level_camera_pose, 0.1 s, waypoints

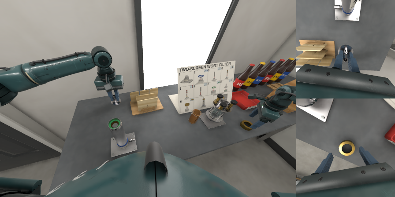R 591 483 309, 0 100 0, 54 0 84, 81. L -169 353 360, -1 100 1, -100 -1 -8, 17. Base. Head 3 45. Camera 548, 0 70 71, 100 0 0
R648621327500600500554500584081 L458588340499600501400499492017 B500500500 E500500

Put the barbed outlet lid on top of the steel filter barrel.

R648621327500600501555499584081 L463573320499600500400499491010 E504498
